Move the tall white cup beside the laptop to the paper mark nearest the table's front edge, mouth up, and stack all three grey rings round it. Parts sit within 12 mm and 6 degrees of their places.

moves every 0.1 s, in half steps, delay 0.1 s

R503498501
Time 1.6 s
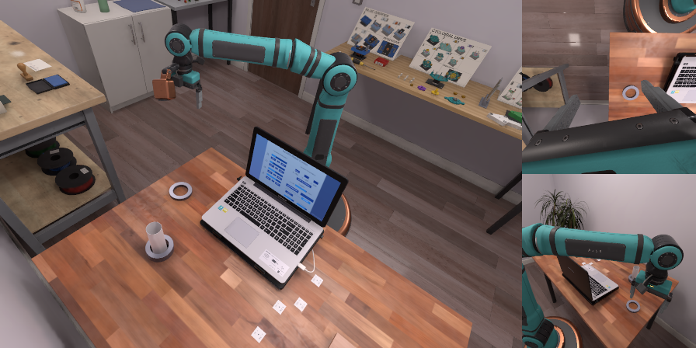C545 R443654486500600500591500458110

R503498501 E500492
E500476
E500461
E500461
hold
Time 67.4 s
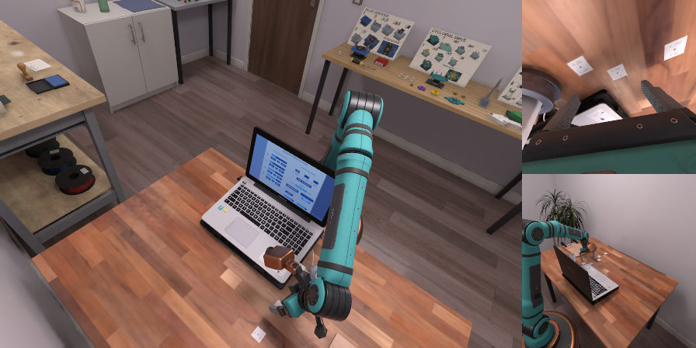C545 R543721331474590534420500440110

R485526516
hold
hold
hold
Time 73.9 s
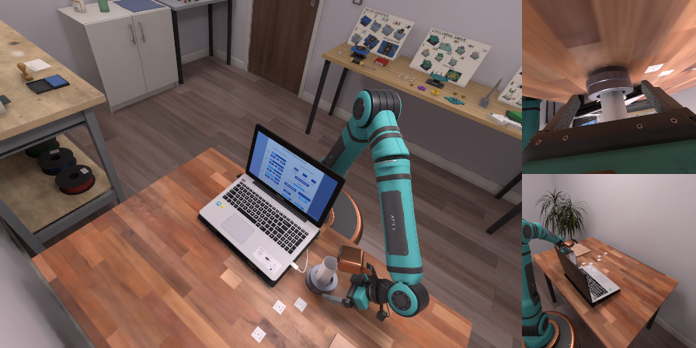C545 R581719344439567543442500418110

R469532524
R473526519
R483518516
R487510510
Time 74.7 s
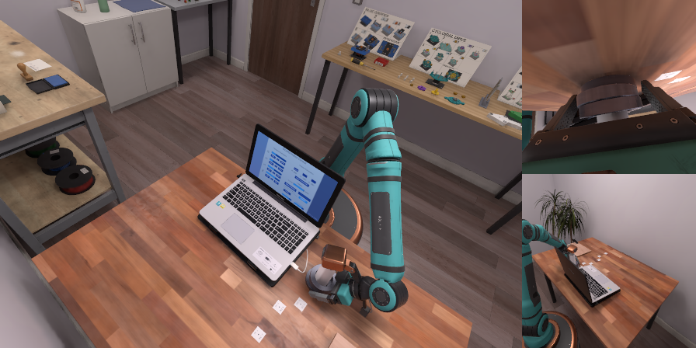C545 R574727349439567543442500418110

R499498503
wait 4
R499498503
R495498504
R491498506
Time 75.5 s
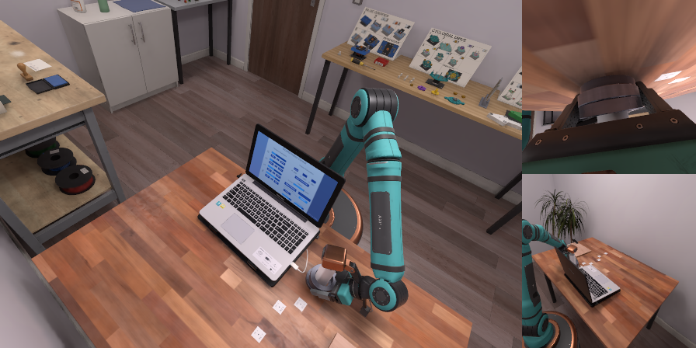C545 R574727349439567542443500418092

R490498508
R490498508
R490498508
R491498506
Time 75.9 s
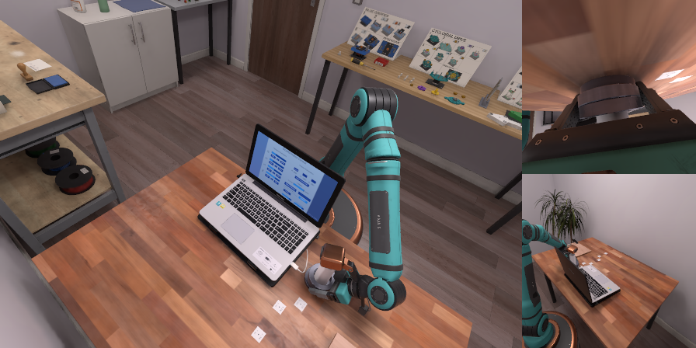C545 R573727350439567542443500418092

hold
hold
hold
R501498502500500500518
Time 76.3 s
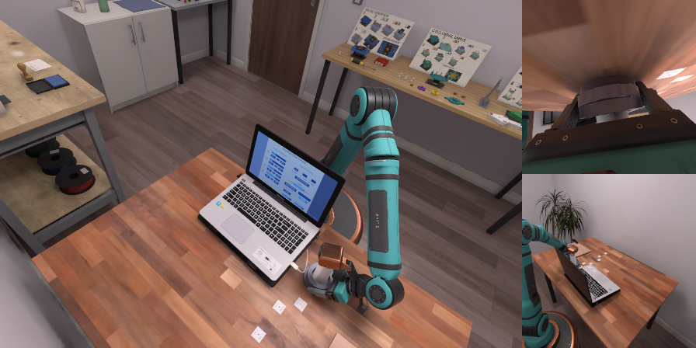C545 R572727350439567542443500418092

hold
R506492498
R512482493
R524466484
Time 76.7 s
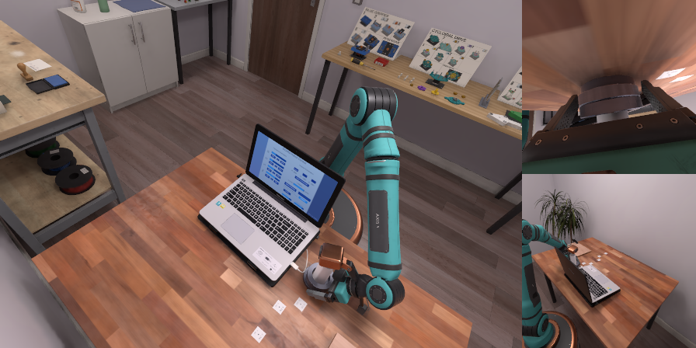C545 R572726350439567542443500418110

R538452476
R551432467
R559416459
R559408459
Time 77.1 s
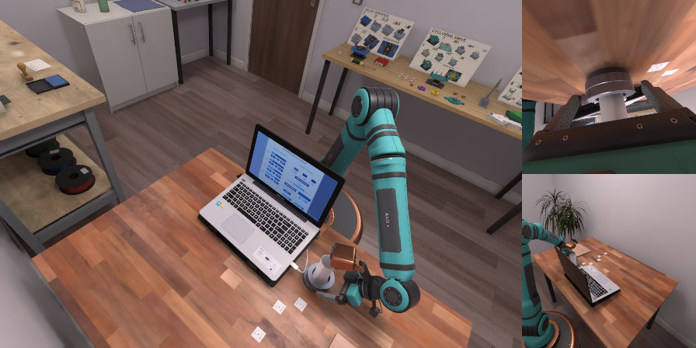C545 R579718345439567542443500418110

R553412464
R545422472
R534436478
R523452487
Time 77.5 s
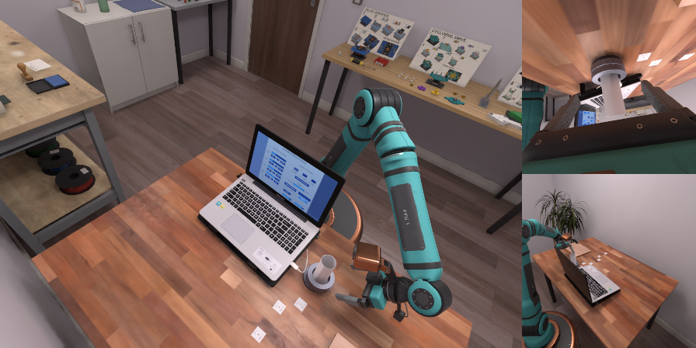C545 R588703339439567542443500418110

R512468493
R506482498
hold
hold
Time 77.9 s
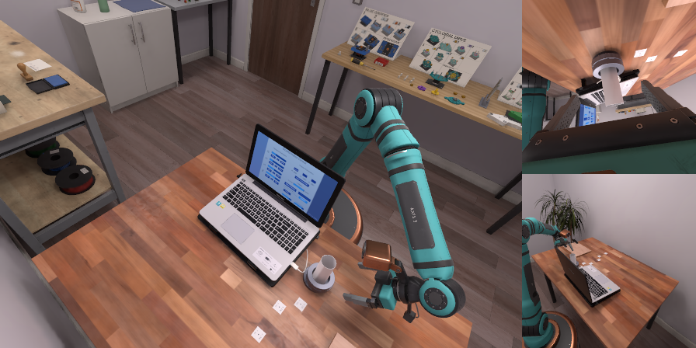C545 R591698337439567542443500418110

hold
hold
hold
hold
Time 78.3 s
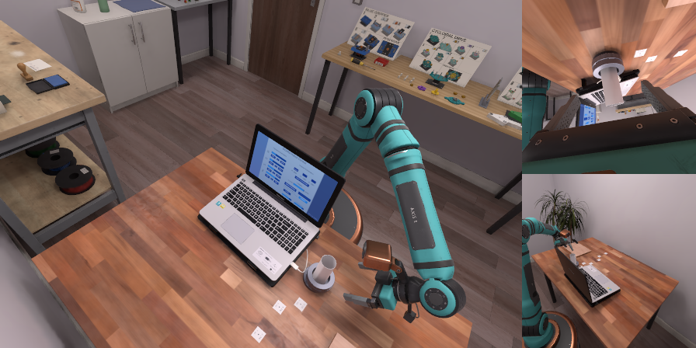C545 R591698337439567542443500418110

hold
hold
hold
hold
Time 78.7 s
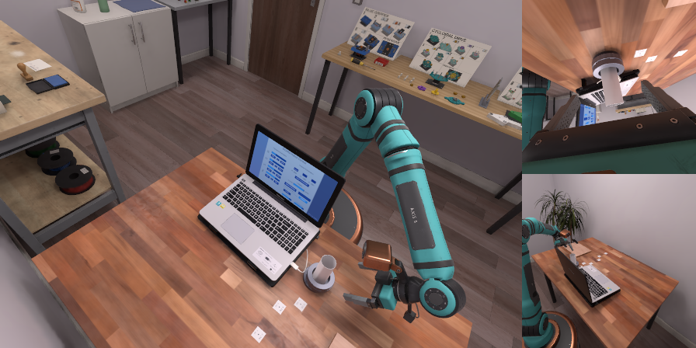C545 R591698337439567542443500418110

done
